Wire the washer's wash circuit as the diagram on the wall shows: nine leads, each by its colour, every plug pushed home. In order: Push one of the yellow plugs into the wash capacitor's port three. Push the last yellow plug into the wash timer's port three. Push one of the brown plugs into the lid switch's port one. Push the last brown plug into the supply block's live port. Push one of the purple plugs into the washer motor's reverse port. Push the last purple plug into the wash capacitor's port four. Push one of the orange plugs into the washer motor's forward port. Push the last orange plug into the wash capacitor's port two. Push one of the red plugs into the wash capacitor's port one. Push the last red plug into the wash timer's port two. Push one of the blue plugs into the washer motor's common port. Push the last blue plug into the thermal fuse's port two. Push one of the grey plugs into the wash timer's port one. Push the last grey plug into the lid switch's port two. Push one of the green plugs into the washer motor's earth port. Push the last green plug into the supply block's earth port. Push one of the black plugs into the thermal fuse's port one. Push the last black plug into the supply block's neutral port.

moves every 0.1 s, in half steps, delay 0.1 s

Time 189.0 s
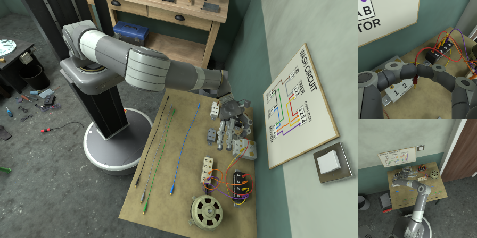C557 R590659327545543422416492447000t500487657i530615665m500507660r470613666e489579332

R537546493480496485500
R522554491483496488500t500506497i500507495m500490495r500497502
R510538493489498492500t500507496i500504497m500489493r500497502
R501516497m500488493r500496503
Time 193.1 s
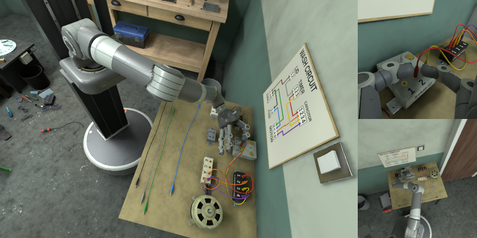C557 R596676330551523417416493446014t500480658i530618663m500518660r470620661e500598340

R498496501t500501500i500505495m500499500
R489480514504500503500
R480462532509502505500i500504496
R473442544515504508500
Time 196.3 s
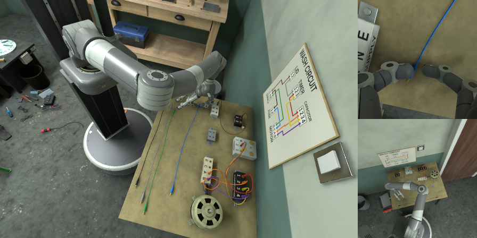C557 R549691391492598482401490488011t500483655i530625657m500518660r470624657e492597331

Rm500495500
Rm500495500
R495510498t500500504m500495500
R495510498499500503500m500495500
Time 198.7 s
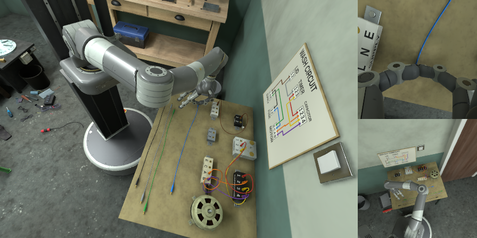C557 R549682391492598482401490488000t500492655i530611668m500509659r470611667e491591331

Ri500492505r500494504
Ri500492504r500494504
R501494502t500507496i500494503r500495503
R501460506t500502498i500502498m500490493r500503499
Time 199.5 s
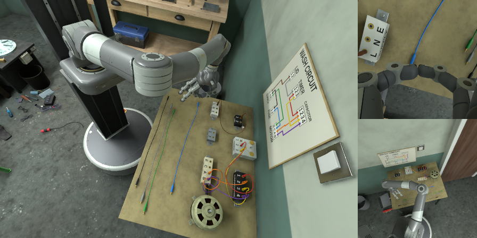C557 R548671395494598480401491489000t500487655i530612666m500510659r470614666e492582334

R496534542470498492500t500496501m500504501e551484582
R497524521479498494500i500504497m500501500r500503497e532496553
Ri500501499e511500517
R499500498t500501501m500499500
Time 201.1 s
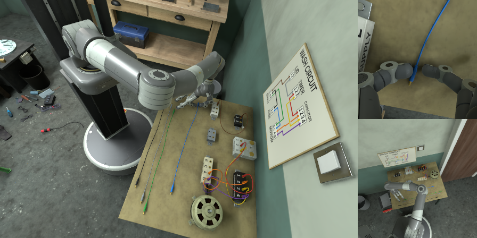C557 R548692392492598482401490491013t500481657i530623659m500518660r470624657e493596332

Rt500503501i500502498m500495500
hold
Rm500495500
Rt500503502m500495500
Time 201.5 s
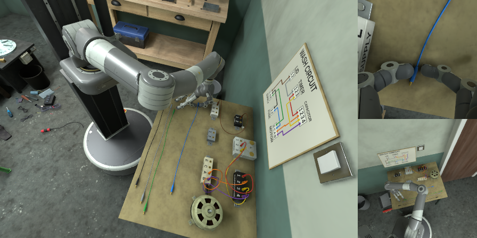C557 R548692392492598482401490491009t500483656i530622659m500515660r470624657e493597331

Rm500495500
Rt500502502m500495500
Rt500499500m500497498
Rt500504498i500499500m500491494r500495504
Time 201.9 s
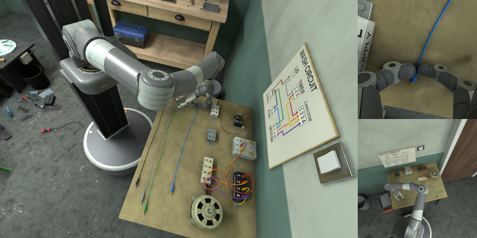C557 R548692392492598482401490491002t500485657i530622659m500511661r470624657e493597331

Rt500509495i500496504m500483489r500493506
Rt500511495i500492506m500482489r500493506
R497498499i500493505r500492506
R497486499i500492506r500492506
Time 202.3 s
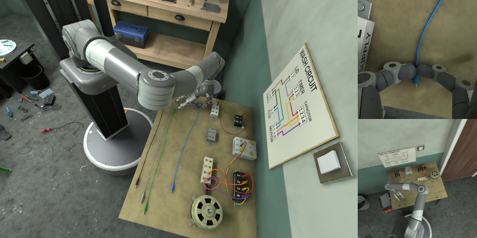C557 R548692392492598482401490491000t500486656i530617664m500507658r470619662e493597331

R500466500t500510495i500492505m500484490r500492506
R500448500i500492505m500483490r500492505e496466502
R500454500t500510495i500496503r500492505e496472500
R500478500i500494503m500483489r500492505e498486501
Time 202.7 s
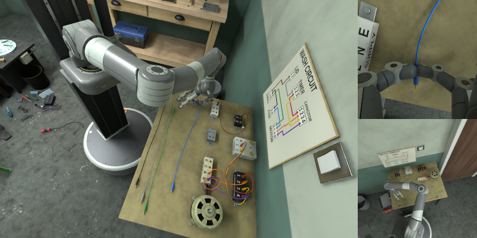C557 R548684392492598482401490491000t500487657i530606671m500506659r470609669e492590331

Rt500511494m500482489r500492505e501496502
Ri500501499m500482488r500492504
hold
R496478495496500500500t500512494r500496502
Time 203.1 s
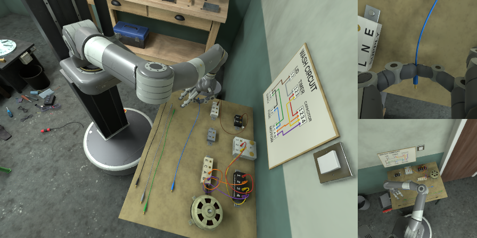C557 R548682392492598482401490491000t500487657i530598676m500506660r470601674e492590331

R491436486491500500500r500496502e492446506
R483410475484500499500e484422508
R474408459474498497500e478404515
R467412451468496498500e474396524
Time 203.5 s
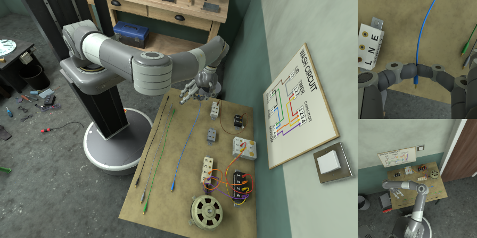C557 R545668387493596473401490491000t500488658i530603673m500507661r470595676e488573333

R465414450466498499500e470398530
R466412448466498499500e467402532
R466412448465498497500e464406535
R466414448465498497500e458412538
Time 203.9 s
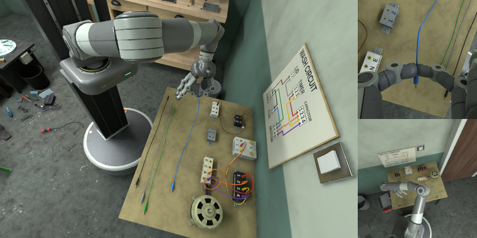C557 R538648376497586450401491491000t500488658i530603673m500507661r470594677e480552339

R466414448466498499500e456418542
R466412448466498499500e450422540
R466412448468498498500e445428538
R466414448472498498500e440436531
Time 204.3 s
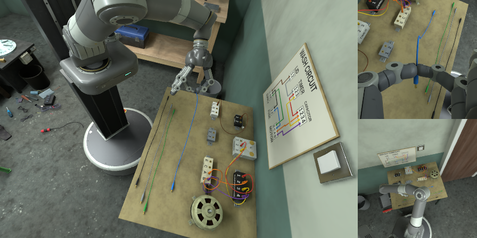C557 R531631365500573432401492491000t500488658i530603673m500507661r470594677e472539345

R466414448475500499500e434442523
R465414446479500499500e426450518
R467412445484500499500e418456511
R466412448488500499500e418466504
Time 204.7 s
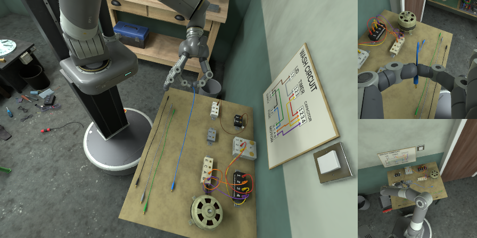C557 R524612353503560420401492491000t500488658i530603673m500507661r470594677e456526349

R467416450491502500500e420478495
R467418450493502499500e421488487
R468418449e422496480
R469424450e431502476
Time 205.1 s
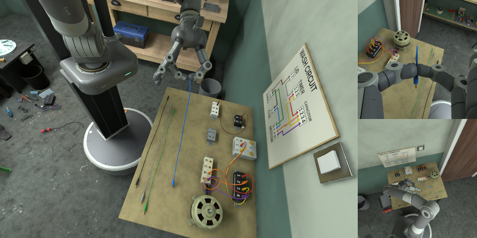C557 R516592342504555417401493491000t500488658i530603673m500507661r470594677e437521347

R474440455e444508476
R483466460497500499500
R491502467496500500500
R499534476494498501500
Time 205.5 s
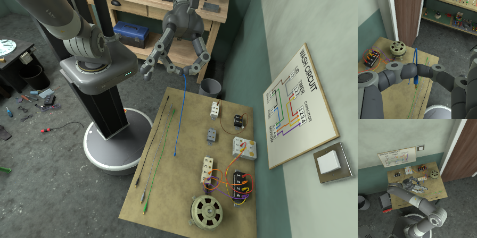C557 R510580331504554416401493490000t500488658i530603673m500507661r470594677e423524340

R512564483494498501500e527516478
R519584484495498498500e548522475
R529590482495496498500e556528473
R536588478495496498500e563536469
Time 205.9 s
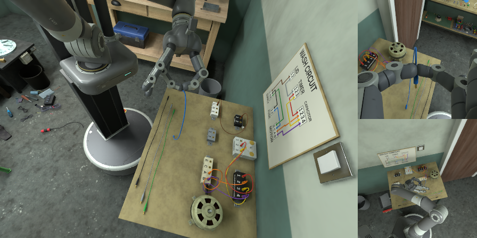C557 R512592327505551414401493490000t500488658i530603673m500507661r470594677e429527336

R544586472495494498500e568548465
R551586468496494500500e567558459
R554586465496494500500e568568458
R556586464495494498500e564574458
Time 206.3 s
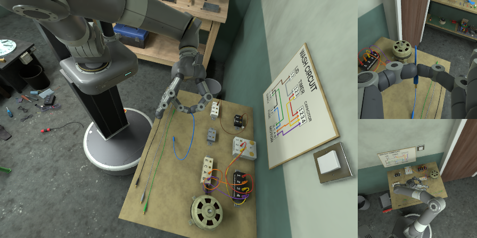C557 R522611321508546412401492487000t500488658i530603673m500507661r470594677e444536329

R558584463495494498500e559580460
R558584463495494498500e552586461
R556584464495494498500e547590464
R556584464495494498500e542594468
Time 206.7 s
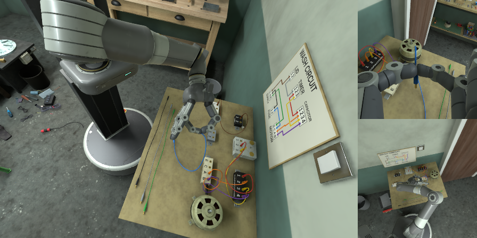C557 R535630312511542410402492484000t500488658i530603673m500507661r470594677e459553321

R556584464494494496500e539594475
R556582464494494496500e534594479
R553580463492494497500e531590485
R548576466489494496500e530582494
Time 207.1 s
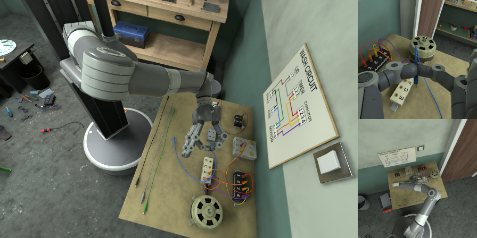C557 R549651303515537408402492481000t500488658i530603673m500507661r470594677e471578316

R538570473487494495500e529574499
R523564480485496496500e526566503
R512562483485496496500
R504550489489498496500
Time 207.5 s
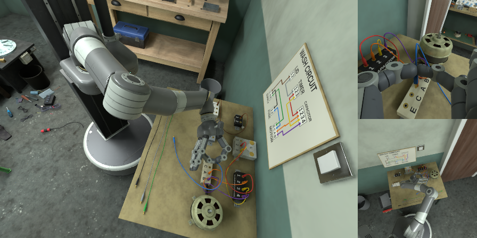C557 R556664298517528406402492480000t500488658i530603673m500507661r470594677e476590317

R500526496495498498500
hold
hold
hold
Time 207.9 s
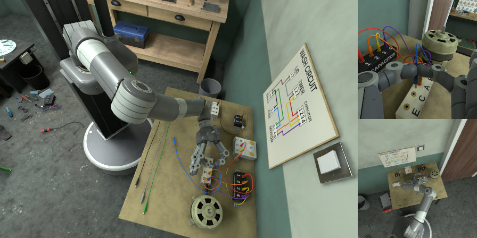C557 R556671297519522404403492479000t500488658i530603673m500507661r470594677e478596318

R503516501
R505532502
R504532498
R501522493
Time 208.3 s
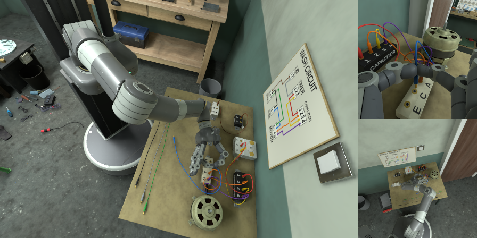C557 R557674297519522404403493479000t500488658i530603673m500507661r470594677e480598319

R497512495e496514495
R497506504
R493504512t500512492m500481487
R490506520
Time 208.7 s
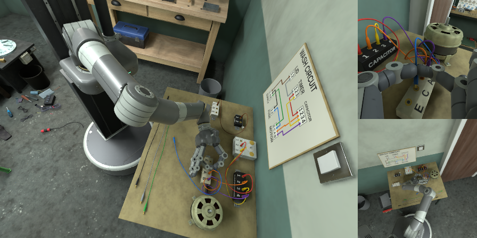C557 R557677297519522404403493479000t500488658i530603673m500506660r470594677e480600319

R487508524
R488510526
R492512520
R496514511
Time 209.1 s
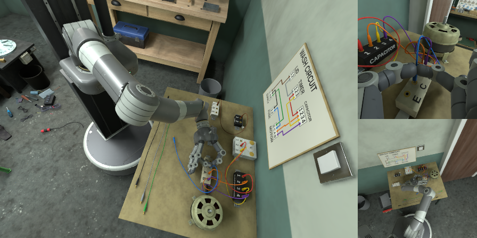C557 R555677300519522404403493479000t500487659i530603673m500506661r470594677e481600319

hold
hold
R498516510t500516489m500477484
R497522512t500517487m500474481
